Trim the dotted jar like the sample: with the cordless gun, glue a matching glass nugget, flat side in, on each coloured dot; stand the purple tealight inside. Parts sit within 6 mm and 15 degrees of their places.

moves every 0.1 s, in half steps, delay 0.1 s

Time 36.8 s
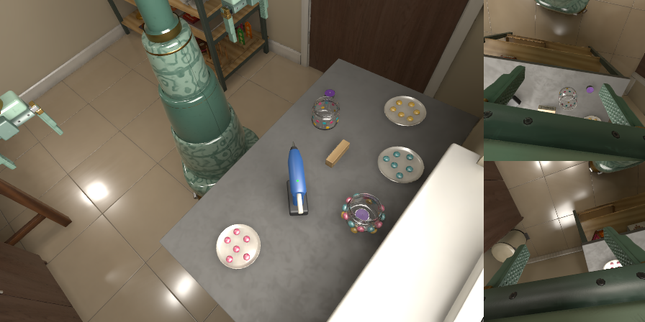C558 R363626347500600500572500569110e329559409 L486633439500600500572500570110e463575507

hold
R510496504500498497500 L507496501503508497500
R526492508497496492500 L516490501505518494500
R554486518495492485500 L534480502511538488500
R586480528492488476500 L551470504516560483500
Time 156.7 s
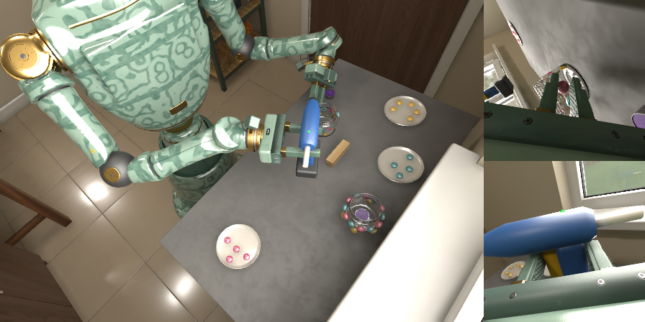C558 R523648350598500480480500402051e398655347 L530697415474550417567571521019e473677477

L501500498
L501500498
hold
L498498499
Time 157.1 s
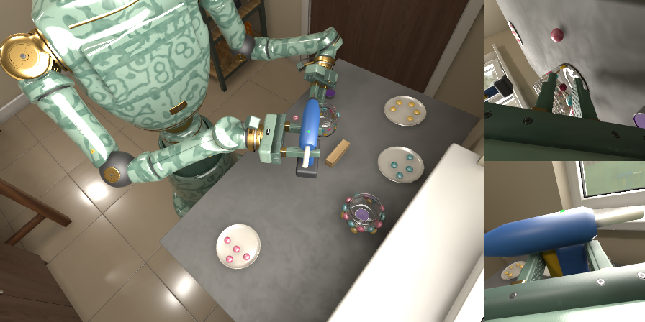C558 R523648350598500480480500402051e398655347 L530697415474550417567571521024e474677477

hold
hold
hold
hold
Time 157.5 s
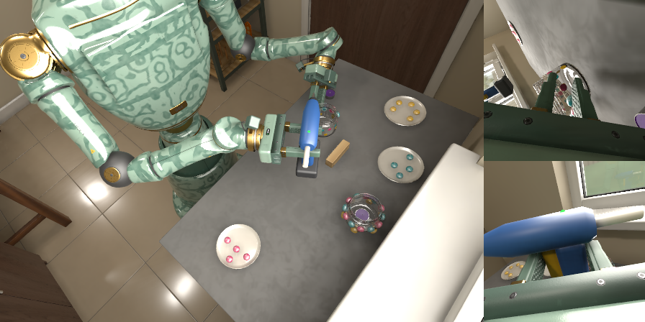C558 R523648350598500480480500402051e398655347 L530697415474550417567571521024e474677476

hold
hold
hold
hold
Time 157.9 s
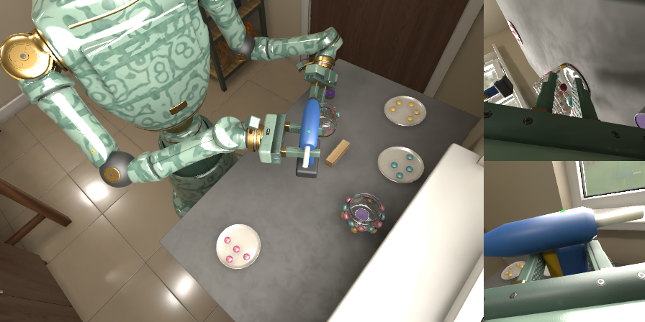C558 R523648350598500480480500402051e398655347 L530697415474550417567571521024e474677476

hold
hold
hold
hold
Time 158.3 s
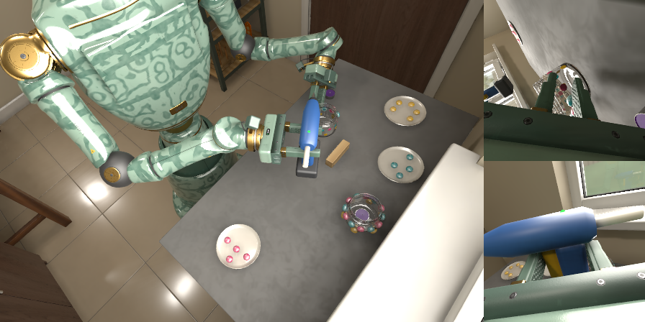C558 R523648350598500480480500402051e398655347 L530697415474550417567571521024e474677476

hold
hold
hold
hold
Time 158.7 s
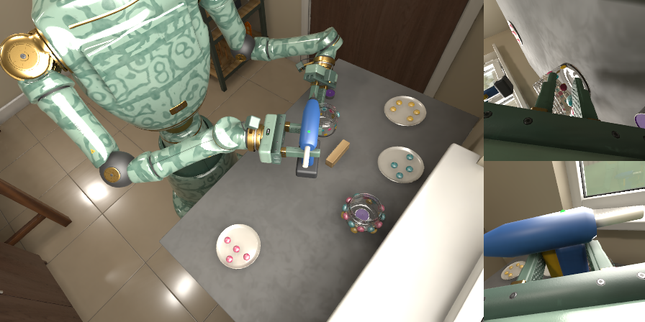C558 R523648350598500480480500402051e398655347 L530697415474550417567571521024e474677476

hold
hold
hold
hold
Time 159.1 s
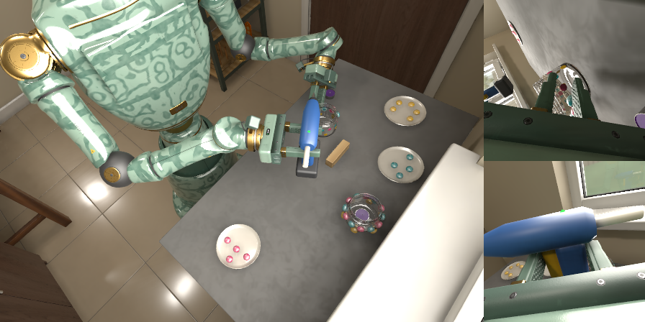C558 R523648350598500480480500402051e398655347 L530697415474550417567571521024e474677476

hold
L499498504
L496498509
L493496517
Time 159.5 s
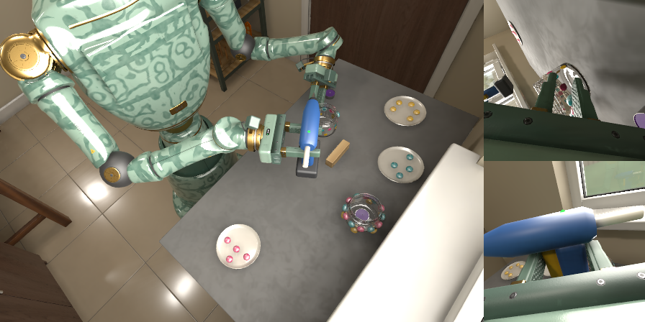C558 R523648350598500480480500402051e398655347 L530697415474550417567571521024e474677477

L491490523501500498500
L492472526502504494500
L492450526504508488500e505490535
L495436518506516475500e517486531
